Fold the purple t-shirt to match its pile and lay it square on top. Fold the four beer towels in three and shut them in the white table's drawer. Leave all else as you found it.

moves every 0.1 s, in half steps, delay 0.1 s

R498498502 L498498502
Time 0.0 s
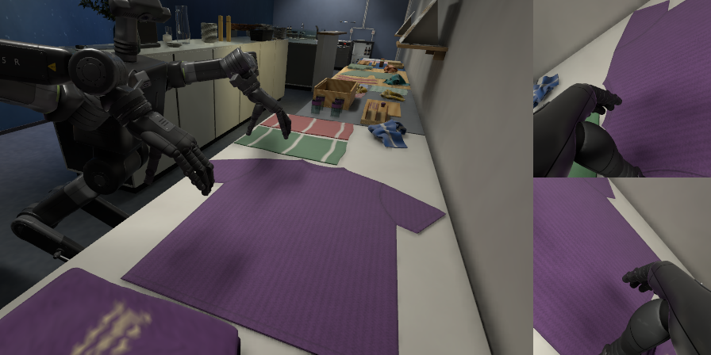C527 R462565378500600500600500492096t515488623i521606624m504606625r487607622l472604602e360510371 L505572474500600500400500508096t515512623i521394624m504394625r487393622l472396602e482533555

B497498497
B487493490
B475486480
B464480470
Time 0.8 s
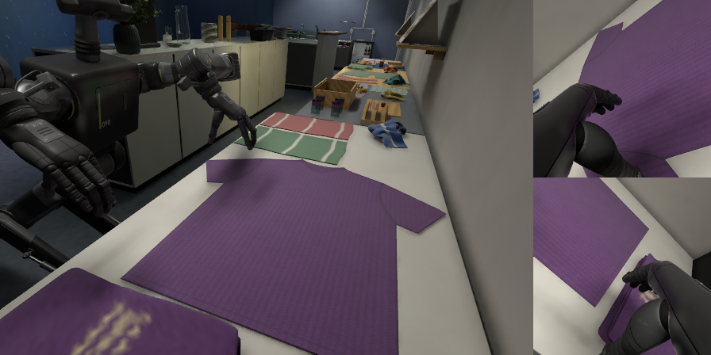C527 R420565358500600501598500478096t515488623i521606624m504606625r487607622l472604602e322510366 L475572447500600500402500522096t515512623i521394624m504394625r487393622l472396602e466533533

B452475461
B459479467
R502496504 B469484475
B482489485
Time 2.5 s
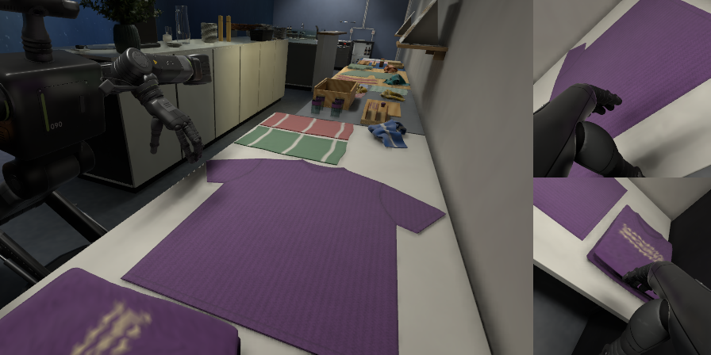C527 R378565345500600500594500466096t515488623i521606624m504606625r487607622l472604602e278510365 L445572426500600500406500534096t515512623i521394624m504394625r487393622l472396602e444533511

R532500523t500511501i500488501m500488500r500488500 L509500530t500488501i500512501m500512500r500512500
R542502527t500512500i500488500m500488500r500488500 L513500538t500487500i500512500m500512500r500512500
R553504533t500512500i500489500m500488500r500488500l501494503 L517502548t500488500i500511500m500512500r500512500l501506503
R563506535t500512500i500489500m500488500r500488500l501490503 L519504554500502500500t500495500i500502500m500502500r500506500l501507503
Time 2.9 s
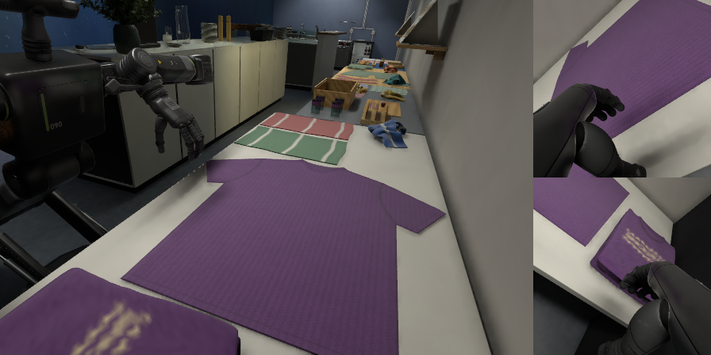C527 R384565349500600500594500466077t515501624i521592626m504593625r488593622l472596606e284509362 L447572431500600500406500534076t515499624i521408626m504408625r488407622l472404606e445534516

R569510535500502500500t500507500i500495500r500493500l501490503 L519508556t500484500i500508500m500505500r500505500l501509503
R569512531t500509500i500496500m500498500r500495500l500491501e576476475 L519508556t500497500i500503500
R568512529498502498500t500501500m500498500r500498500l500499500 L519510556t500489499i500506499
R566514527t500503500i500496500m500496500r500497500l500497500 L519512556t500504500i500499500m500502500e497506558
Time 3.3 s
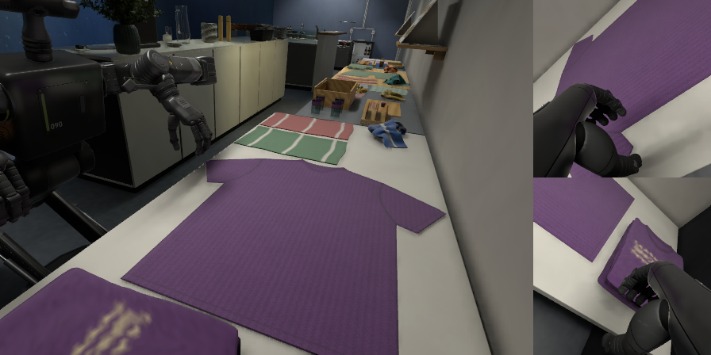C527 R398568355499600501594501465054t515513624i521582626m504582625r488582622l473585610e298506355 L451574442500600500406500535054t515485625i521417626m504415625r488416622l473413610e446537528

R566516523t500508499i500495499l500497500 L517514554i500499500
R566516517t501522496i500488498m500494499r500498500 L517514552
R564516515t500502500i500498500m500499500 L517516550
R564518511t500493501i500503501 L517518550
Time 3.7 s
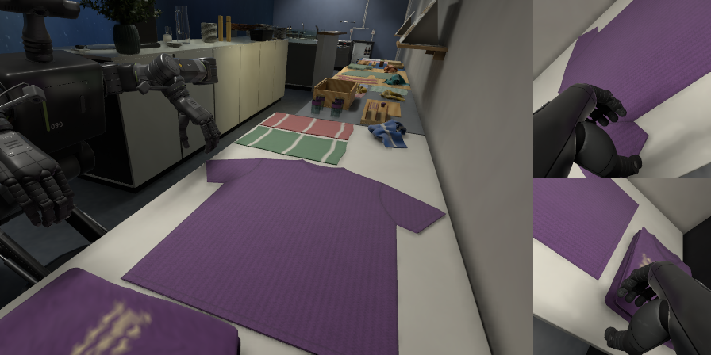C527 R412572360499600500593500464038t515523623i521575625m504577625r488579622l473581609e315499355 L455577453500600500406500535056t515488625i521417625m504417625r488416622l473414610e445539540

R566520509 L517518550
R568522505e578502499 L517518550
R568524503e574516493 L515520548500502500500
R570526499e574530489 L515522546
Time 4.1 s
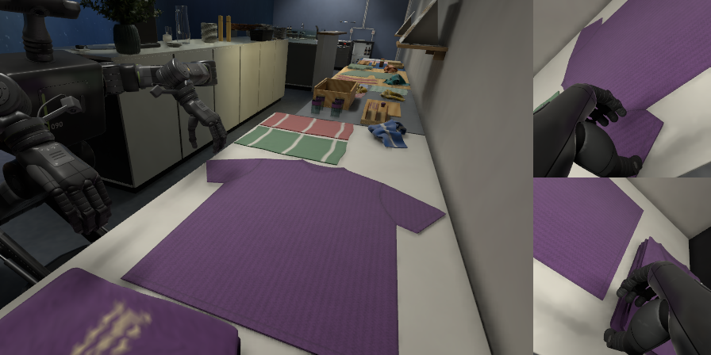C527 R426576362500600500593500464046t515517624i521578626m504577625r488578622l473580609e332497356 L459581463500600500406500535057t515489625i521417625m504417625r488416622l473414610e442542551

R568530497e568542485 L513526544
R562534495e560546485 L513530542
R552540491e554546487 L513532542
R542544489e544548487 L513534540
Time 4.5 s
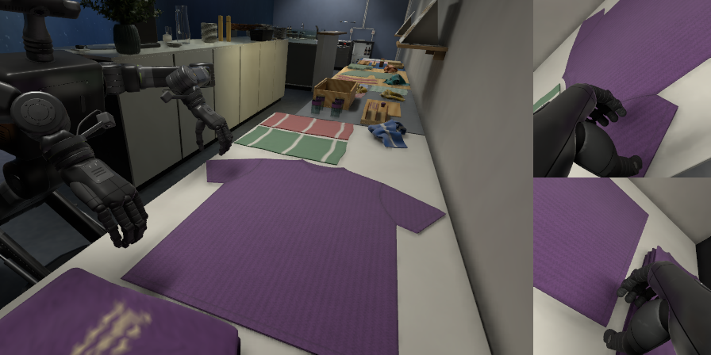C527 R441583361499600500593500464046t515516624i521578626m504577625r488578622l473580609e347504353 L462587473500600500407500536057t515489625i521417625m504417625r488416622l473414610e438546561

R528544490e534540491 L509532534
R518544492 L508530528
R512534494 L506522522
R508526496 L504516516
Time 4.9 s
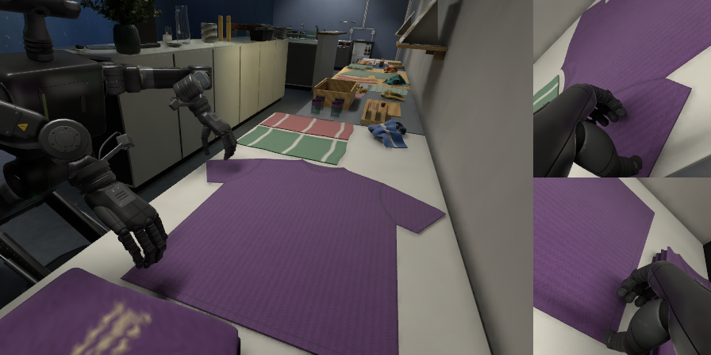C527 R448593359500600500593500464046t515516624i521578626m504577625r488578622l473580609e355512352 L465594480500600500407500536057t515489625i521417625m504417625r488416622l473414610e434549568

R502512498
R498504500 L500500502
R498498502
hold
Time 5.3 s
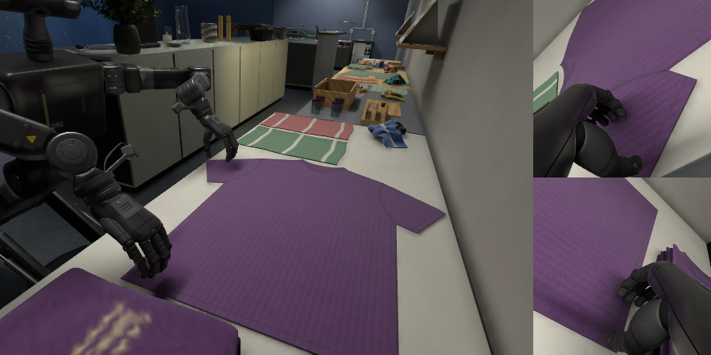C527 R449597358500600500593500464046t515516624i521578626m504577625r488578622l473580609e357514352 L466597482500600500407500536057t515489625i521417625m504417625r488416622l473414610e433550570

hold
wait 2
R496496500 L498496502
hold
R498496502
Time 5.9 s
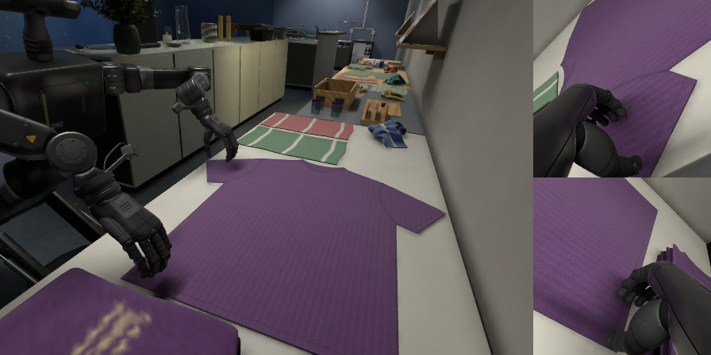C527 R449597359500600500593500464046t515516624i521578626m504577625r488578622l473580609e357514352 L466597482500600500407500536057t515489625i521417625m504417625r488416622l473414610e433550570

hold
L498498500
R498498500
R498500500 L498500500
R498506500500498498500 L498504500498500498500
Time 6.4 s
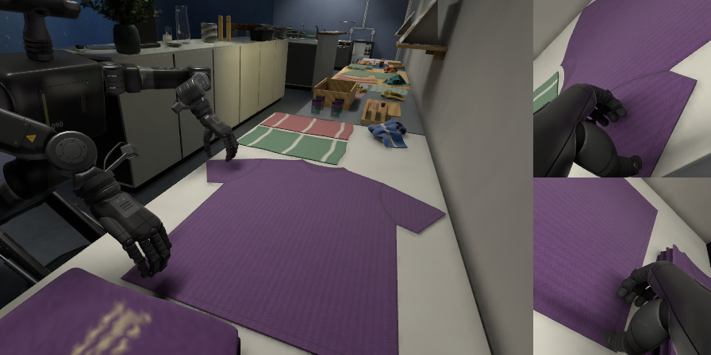C527 R449597359500600500593500464046t515516624i521578626m504577625r488578622l473580609e357514352 L465597482500600500407500536057t515489625i521417625m504417625r488416622l473414610e433550570

R498510498 L498510500
R498512498500500498500 L498512500498498496500
R500508500 L498510500
R498504502500500498500
